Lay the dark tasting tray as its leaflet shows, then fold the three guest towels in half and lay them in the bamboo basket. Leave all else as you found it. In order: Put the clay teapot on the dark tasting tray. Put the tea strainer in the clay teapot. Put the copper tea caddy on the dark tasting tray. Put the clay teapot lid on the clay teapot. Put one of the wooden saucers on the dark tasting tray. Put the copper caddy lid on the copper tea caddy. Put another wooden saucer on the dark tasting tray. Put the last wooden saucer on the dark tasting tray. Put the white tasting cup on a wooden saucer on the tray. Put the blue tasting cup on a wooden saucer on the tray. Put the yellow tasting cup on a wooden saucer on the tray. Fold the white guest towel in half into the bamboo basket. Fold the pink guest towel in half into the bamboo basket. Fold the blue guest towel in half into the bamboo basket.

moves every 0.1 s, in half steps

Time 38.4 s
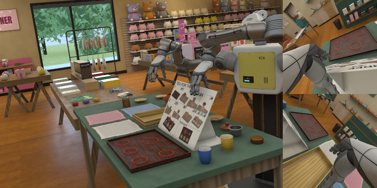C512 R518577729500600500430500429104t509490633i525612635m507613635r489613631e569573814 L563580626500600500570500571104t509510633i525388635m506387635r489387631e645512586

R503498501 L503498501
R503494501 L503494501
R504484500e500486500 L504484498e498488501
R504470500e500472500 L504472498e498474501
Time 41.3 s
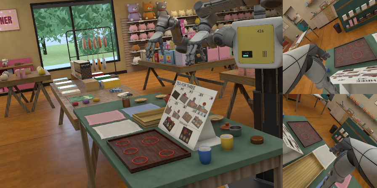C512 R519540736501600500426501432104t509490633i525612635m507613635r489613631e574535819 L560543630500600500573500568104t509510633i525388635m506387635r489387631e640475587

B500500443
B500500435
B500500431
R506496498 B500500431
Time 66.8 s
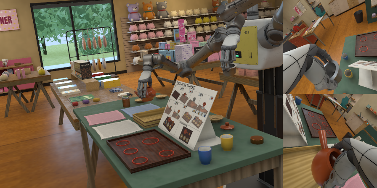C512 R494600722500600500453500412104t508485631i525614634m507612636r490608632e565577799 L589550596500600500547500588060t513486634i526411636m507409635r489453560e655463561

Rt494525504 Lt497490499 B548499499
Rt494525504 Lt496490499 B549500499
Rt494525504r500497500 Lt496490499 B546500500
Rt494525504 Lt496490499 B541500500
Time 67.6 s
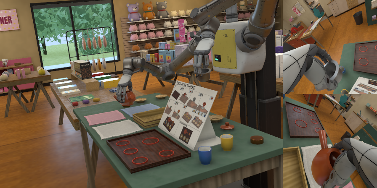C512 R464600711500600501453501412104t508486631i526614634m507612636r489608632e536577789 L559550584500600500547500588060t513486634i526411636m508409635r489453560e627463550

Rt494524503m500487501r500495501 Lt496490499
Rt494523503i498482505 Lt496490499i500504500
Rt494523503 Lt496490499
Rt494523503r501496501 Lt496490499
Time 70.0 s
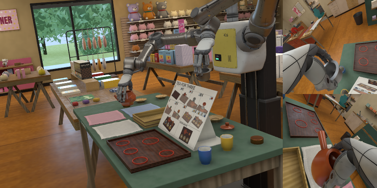C512 R464600711500600500453500412104t508483631i526615634m507610636r489606632e524518800 L560550585500600500547500588060t513486634i527411636m508408635r489453560e626463550

Rt494526504m501491501r501498500e486444478 Lt496490499
Rt494527504r501499500e484448472 Lt496490499
Rt494527504m501492500e486446473 Lt496490499
Rt494526504i497481505e484450468 Lt497490499
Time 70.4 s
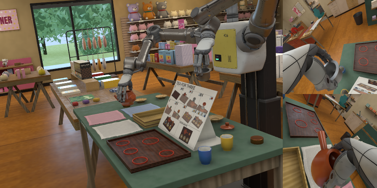C512 R464600711500600500453500412104t508483631i526615634m507610637r490606632e521507796 L560550585500600500547500588060t513486634i527411636m508408635r489453560e627463550

Rt494526504e486464471 Lt497490499m499506499
Rt494526504m501491500 Lt497490499
R504496500t494526504 Lt497490499
Rt494525504 Lt497490499
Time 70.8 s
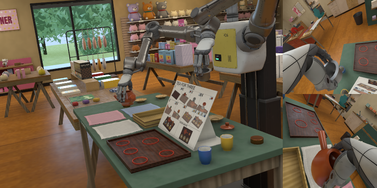C512 R464600711500600500453500412104t508484631i526614634m507611636r490607632e520502793 L560550585500600500547500588060t513486634i527411636m507408635r489453560e626463550

Rt495525504 Lt497490499
Rt495526504 Lt496490499
R509498485t495526504 Lt496490499
R514502466t495525504 Lt496490499
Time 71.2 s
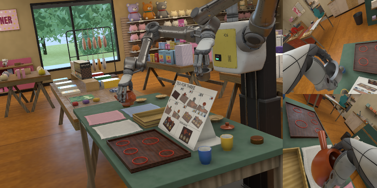C512 R465600709500600500453501412104t508484631i526614634m507611636r490607632e520503793 L560550585500600500547500588060t513486634i527411636m507408635r489453560e626463550

R519504448t495525504 Lt496490499
R523506436t495525504 Lt496490499
R523506431t495525504 Lt496490499
R524506429t495525504r500498500 Lt496490499
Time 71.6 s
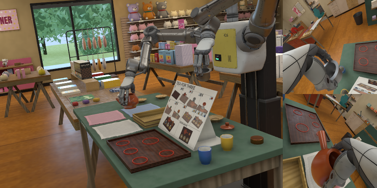C512 R468602697500600501453501412104t508484631i526614634m507611636r490607632e516509789 L560550585500600500547500588060t513486634i527411636m507408635r489453560e626463550

R526506428t495525504 Lt496490499
R527506430498498501500t495525504e474528455 Lt496490499
R525506431t495525504r500497500 Lt496490499e497502499
R525504431t495525504 Lt496490499
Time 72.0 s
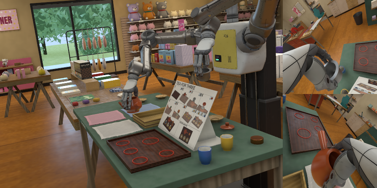C512 R474604680500600501454501411104t508484631i526614634m507611636r489607632e510515780 L560550585500600500547500588060t513486634i527411636m507408635r489453560e627464550

R524504429t495525504 Lt496490499
R523508431t495525504r500496501 Lt496490499m501506499
R523506431t495525504 Lt496490499i499504499
R525506431t495525504 Lt496490499
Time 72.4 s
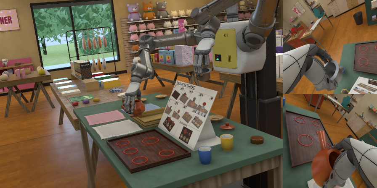C512 R478607665500600501454501411104t508484631i526614634m507611636r489607632e506521770 L560550585500600500547500588060t513486634i526411635m508409635r489453560e627463550

R527508432t495526504r500497500 Lt496490499
R525510433t495526504 Lt500489499i499505500m499506499
R525512433t495525504e487524440 Lt500491499i499505500m499507499
R528514434t495525504 Lt500491499
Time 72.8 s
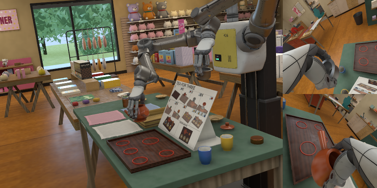C512 R483610650500600501454501411104t508484631i526614634m507611636r489607632e502528757 L560550585500600500547500588050t513481634i525416635m507412635r489453560e627463550

R529514435t495525504r501496501 Lt500491499i500504500
R530516437t495525504 Lt500491499
R530518437t495525504 Lt500491499
R527518436t495525504r500497500 Lt500490499
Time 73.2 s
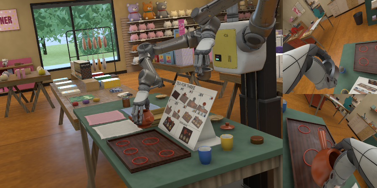C512 R489614636501600501454501411104t508484631i526614634m507611636r490607632e501534744 L560550584500600500547500588050t513481634i526416635m507413635r489453560e627463550

R527518436t495525504 Lt500490499
R528520438t496525504e506526437 Lt500490499
R526528443t496525504e508528438 Lt500491499
R523536451t496525504r500496501 Lt499491499
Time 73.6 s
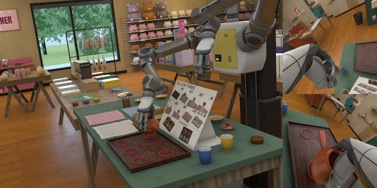C512 R494621622500600501454501411104t508484631i526614634m507611636r489607632e503541731 L560550584500600500547500588050t513481634i526416635m507413635r489453560e627463550

R516536471t496525504 Lt499491499
R507528491t496525504 Lt499490499
R501516502t496525504r501497500 Lt499490499
R500504504t496525504 Lt499490499
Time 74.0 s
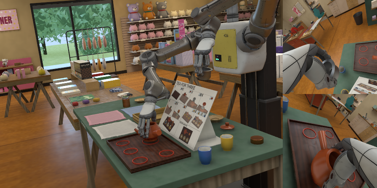C512 R495627619500600501454501411104t508484631i526614634m507611636r489607632e504547726 L560550584500600500547500588050t513481634i526416635m507412635r489453560e627463550

Rt496525504 Lt499491499
Rt496525504 Lt499491499
Rt496525504r500496501 Lt499490499
Rt496525504 Lt499490499
R502496504t496525504 Lt499490499
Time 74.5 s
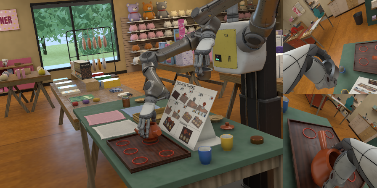C512 R495627619500600500454500411104t508484631i526614634m507611636r489607632e505547726 L560550584500600500547500588050t513481634i526416635m507412635r489453560e627463550

R501496506t496525504r500497500 Lt499491499
Rt496525504 Lt499491499
Rt496525504 Lt499491499
Rt496525504r500496501 Lt498490499m500506500
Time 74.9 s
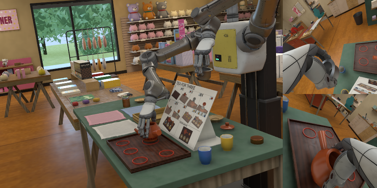C512 R495627620500600500454500411104t508484631i526614634m507611636r489607632e504547727 L560550584500600500547500588050t513481634i526416635m507412635r489453560e627463550

Rt496525504 Lt498490499
Rt496525504 Lt498490498
R501498502t496525504r501497500 Lt498491498m500507499
R501500502t496525504 Lt498491498
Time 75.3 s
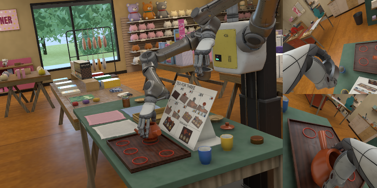C512 R495627620500600500454500411104t508484631i526614634m507611636r489607632e505547727 L560550584500600500547500588050t513481634i526416635m507412636r489453560e627463550

R503500501t496525504 Lt498491499
R503500503t496525504 Lt498490499m500506499
R502500504t496525504r500496501 Lt498490499
R501500502t496525504 Lt498490499
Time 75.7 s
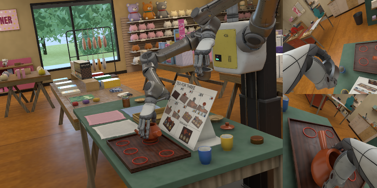C512 R495628620500600500454500411104t508484631i526614634m507611636r490607632e505548727 L560550584500600500547500588050t513481634i526416635m507413636r489453560e627463550

R501500502t496525504 Lt498490499
R502500504t496525504r500497500 Lt498490499
R502500504t496525504 Lt498490499
R501500502t496525504 Lt498490498
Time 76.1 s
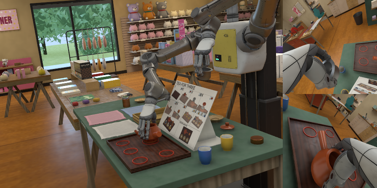C512 R495628620500600500454500411104t508484631i526614634m507611636r489607632e505549727 L560550584500600500547500588050t513481634i526416635m507413636r489453560e627463550

R501500502t496525504r500496501 Lt498490498
R501500502t496525504 Lt498490498
R503500501t496525504 Lt498490499
R503500503t496525504r501497500 Lt498490499
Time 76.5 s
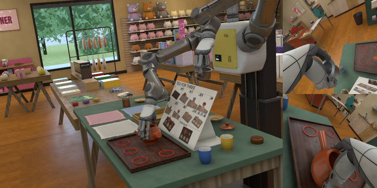C512 R495629620500600500454500411104t508484631i526614634m507611636r489607632e505549726 L560550584500600500547500588050t513481634i526416635m507413636r489453560e627463550

R502500504t496525504 Lt498490499
Rt496525504i496482504 Lt498490499
R501500502t496525504 Lt497490499
R503500501t497525504r500496501 Lt497490499
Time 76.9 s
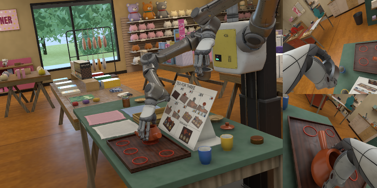C512 R495630620500600500454500411104t508484631i525616634m507611636r490607632e505550726 L560550584500600500547500588050t513481634i526416635m507413636r489453560e627463550

R503500503t497525504i497480505 Lt497490498
R501496502t497525504 Lt497490498
Rt497525504r501497500 Lt497490498
Rt497525504 Lt497490499
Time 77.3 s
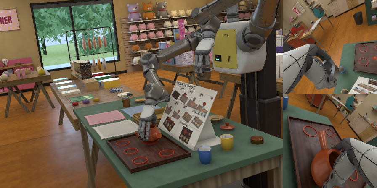C512 R495630620500600500454500411104t508484631i525616634m507611636r489607632e505550726 L560550584500600500547500588050t513481634i526416635m507413636r489453560e627463550

Rt497525504 Lt497490499
Rt497525504 Lt497490499
Rt497525504 Lt497490498
R503498503t498515504i498488504m500494501r500498500 Lt497490498
Rt500502501i500498501m500499500r500499500 Lt497490498
Rt500500501i500501500m500501500r500501500 Lt497491499
Rt500502501i500503499 Lt497491499
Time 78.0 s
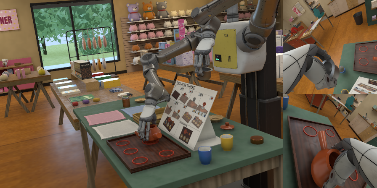C512 R495630620500600500454500411104t507480629i525615634m506611636r489607632e505550726 L560550584500600500547500588050t513481634i526416635m507413636r489453560e627463550

Rt500502501i500503499m500501499r500502500 Lt497490499
Rm500501499r500502500 Lt497490499
Rt500499499i500505497m500504497r500504500 Lt497490499
Rt500496496i500508495m500509494r500511496 Lt497490499
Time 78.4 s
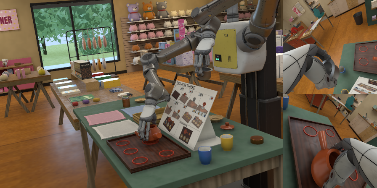C512 R495630620500600500454500411104t508480629i525618633m506613635r489610632e505550726 L560550584500600500547500588050t513481634i526416635m507413636r489453560e627463550

Rt499494495i500509494m500512493r500511495 Lt497490498
Rt500495497i500506495m500511494r500513492 Lt497490498
Rt500498500i500505495m500506497 Lt497490498
Rt500498500m500501499r499506497 Lt497491499
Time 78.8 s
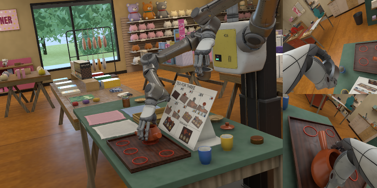C512 R495630620500600500454500411104t507476626i525624629m507626627r489624624e505550726 L560550584500600500547500588050t513481634i526416635m507413636r489453560e627463550

Lt497491499
Rt500501500 Lt496491499
Lt496490499
Lt496490498
Ri500499500 Lt496490498
Lt496490498
Lt496490499
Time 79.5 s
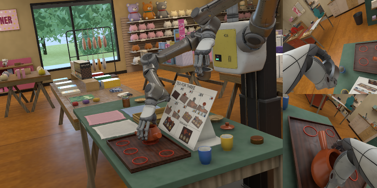C512 R495630620500600500454500411104t507477626i525625626m507626627r488627624e505550726 L560550584500600500547500588050t513481634i526416635m507413636r489453560e627463550

R501490502 L497498503t496491499
R501468502 L489500505500502500500t496490499
R502444504 L479504507500504500500t496490498
R502424504 L471506508500504500500t496490498
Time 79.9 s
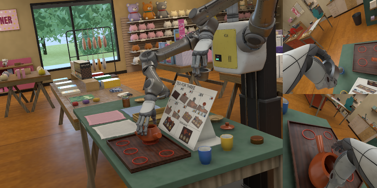C512 R495622620500600500454500411104t507477626i525625626m507626627r488627624e504546727 L556551585500600500549500587050t513481634i526416635m507413636r489453560e624463551

R498414512e483432512 L466506508500506500500t496490498
R492414527500506500500 L464506507t496491499
R486430548500512500500 L464506507499506503500t496491499
R480454570500516500500 L465506509499506503500t496491499
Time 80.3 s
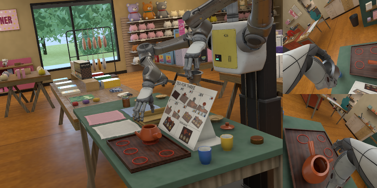C512 R493607625499600500450499414104t507477626i525625626m507626627r488627624e501534734 L549553586500600500552500585050t513481634i526416635m508413636r489453560e617463552

R475474585502518499500 L463504509500506500500t496490498m500506498
R473482590502518499500e501480574 L463504509500506500500t496490498
R472484588502518499500e504480570 L464506507501506502500t496490498
R472486588502520499500e508486570 L466506506501506502500t496490499
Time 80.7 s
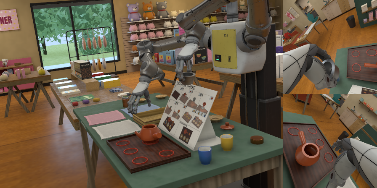C512 R487602645500600500437500422104t507477626i525625626m507626627r488627624e502530750 L540554587500600501556499583050t513481634i526416635m508413635r489453560e611464554

R474484587499520498500e512484573 L466506506500506500500t496491499
R473486590500520500500e514484568 L464508507498506501500t496491499
R473486590502520499500e517484565 L465508509499506503500t496490498m500506499
R472486588502520499500e519478566 L465508510499506503500t496490498
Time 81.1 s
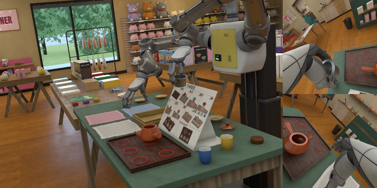C512 R482600662500600500427500431104t507477626i525625626m507626627r488627624e505527767 L533556588500600500559500580050t513481634i526416635m508413635r489453560e604464556

R474486587500520500500 L468512512498506501500t496490498
R475484585500520500500 L469514513498506501500t496491498
R473484585502520499500 L470514515498506501500t495491499e462504518
R476488586502520499500 L472516516498506501500t495490499
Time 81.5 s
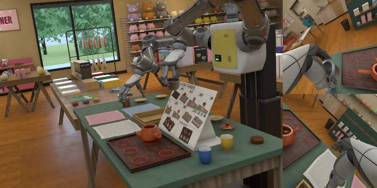C512 R475596683500600500417500445104t507477626i525625626m507626627r488627624e511523781 L524560591500600498563501577050t513481634i526416635m508413635r489453560e597466560

R477488588502518499500 L475518517498506501500t495490499
R479492589500518500500e534478553 L476518521498506501500t495490498
R484496590500518500500e535480552 L479520522496506500500t495490498
R486498589502516499500e536482548 L479520522496506500500t495490498
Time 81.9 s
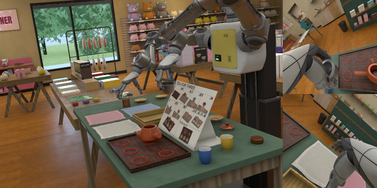C512 R471595700500600499411500455104t507477626i525625626m507626627r488627624e519518794 L519564595501600496566502575050t513481634i526416635m508413635r489453560e589468564

R487500591502516499500e537482545 L479522522496508502500t495490498
R487500591500516500500e539480546 L479522522498508501500t495491499
R486498589501516502500 L479520522498506501500t495491499
R488502588501516502500 L481522521496506500500t495490499
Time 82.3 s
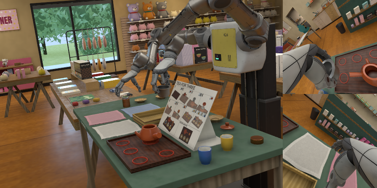C512 R467596722500600500405500467104t507477626i525625626m507626627r488627624e528514805 L514569601501600494571504571050t513481634i526416635m508413635r489453560e581470568

R488502588500516500500 L481522521496506500500t495490498
R488500588500516500500 L478520520496506502500t495490498
R488498588502516499500 L478520520496508502500t495490498
R488498590502516499500 L481520521497508499500t495490498
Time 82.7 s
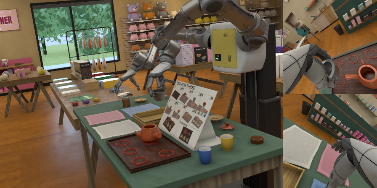C512 R464596742500600500402500479104t507477626i525625626m507626627r488627624e537510812 L508574606501600490574506567050t513481634i526416635m508413635r489453560e574473573

R488500590500516500500 L481522521497506499500t495491498
R488500590500516500500 L479522522496506502500t495491499
R487500591500516500500 L479520522496506502500t495490499
R488500588501516502500 L480520519498506501500t495490499
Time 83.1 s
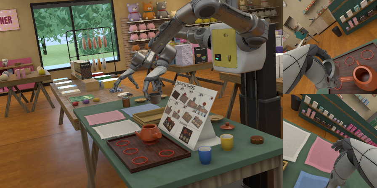C512 R461597759501600500401501489104t507477626i525625626m507626627r488627624e545506817 L504578610501599488577507564050t513481634i526416635m508413635r489453560e567477578

R488500588501516502500 L481522521497508499500t495490498
R488500590502516499500 L481522521496508500500t495490498
R488500590502516499500 L480522519496506502500t495490498
R488500588500516500500 L480522519496506502500t495491498
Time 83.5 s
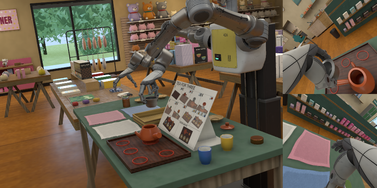C512 R458597781501600500400501502104t507477626i525625626m507626627r488627624e550503820 L498584615501599485580508559050t513481634i526416635m508413635r489453560e562481583

R488498588501516502500 L483524520498506501500t495491498
R488498590501516502500 L484526518498504501500t495490499
R488498590501516502500 L487530514498504501500t495490499
R488500590502518499500 L490532513498504501500t495490499
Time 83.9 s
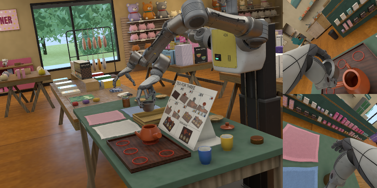C512 R455598801500600500401500514104t507477626i525625626m507626627r488627624e553501821 L494591619501599483582509556050t513481634i526416635m508413635r489453560e557487588

R488502588502518499500 L492532512498504501500t495490498
R487502586501516502500 L494534511t495490498
R489514581501514502500 L495536509t495490498
R493540564501512502500e474524489 L499536507t495491498
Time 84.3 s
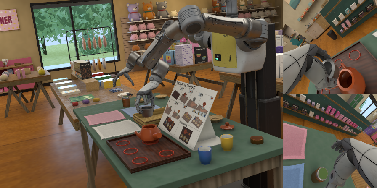C512 R452601819501600499403501526104t507477626i525625626m507626627r488627624e553503821 L492598622500598483583509555050t513481634i526416635m508413635r489453560e554493591

R494556542503508501500e471534488 L500532504t495491499
R496548517 L502524504t495490499
R504534505 L503514501t495490499
R506512498 Lt495490498
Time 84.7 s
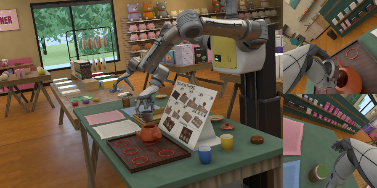C512 R451611823501600500404500528104t507477626i525625626m507626627r488627624e549508820 L492604622500598483583509555050t513481634i526416635m508413635r489453560e552497593

R506500498 Lt495490498
Lt495490498
L502498499t495491498
Lt495491498
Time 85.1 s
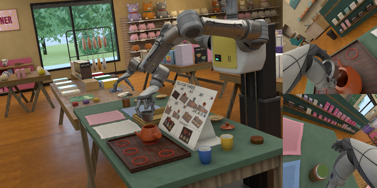C512 R451611823500600500404500528104t507477626i525625626m507626627r488627624e549509820 L492603622500599483583510555050t513481634i526416635m508413635r489453560e552497593

Lt495490499
R503498497 Lt495490499
R505496496 Lt495490499
Lt495490498
Lt495490498
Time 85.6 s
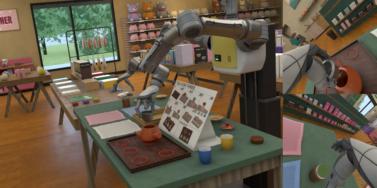C512 R451611823500600500404500528104t507477626i525625626m507626627r488627624e549509820 L492603622500599483583510555050t513481634i526416635m508413635r489453560e552497593

Lt495490498
Lt495491498
L504504500t495491499e497500508
L506510499t495490499
L506516499t495490499
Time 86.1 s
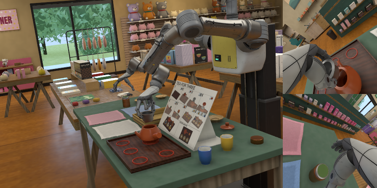C512 R451610823500600500404500528104t507477626i525625626m507626627r488627624e549509820 L492605622500599483583510555050t513481634i526416635m508413635r489453560e552497594

L506522499t495490498
L504526500t495490498
L504526500t495490498
L504518500t495491498
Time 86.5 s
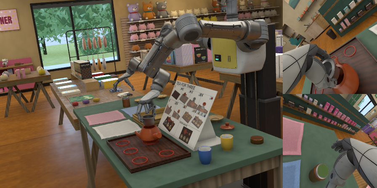C512 R451611823500600500404500528104t507477626i525625626m507626627r488627624e549509820 L493610623500598483583509555050t513481634i526416635m508413635r489453560e551501595

R504498498 L504512498t495491498
L504506498t495490499
Lt495490499
Lt495490499
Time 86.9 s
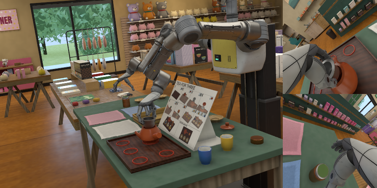C512 R451611823500600500404500528104t507477626i525625626m507626627r488627624e549509820 L493612623500599483583509555050t513481634i526416635m508413635r489453560e550503595

Lt495490498
Lt495490498
L502498499t495490498
Lt495491498
L502500499t495491499
L504502498t495491499
L504502498t495490499
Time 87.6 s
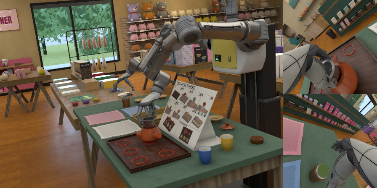C512 R451611823500600500404500528104t507477626i525625626m507626627r488627624e549509820 L493613623500598483583510555050t513481634i526416635m508413635r489453560e550503595

L504502498t495490498
L502502499t495490498
L502504499t495490498
Lt495491498
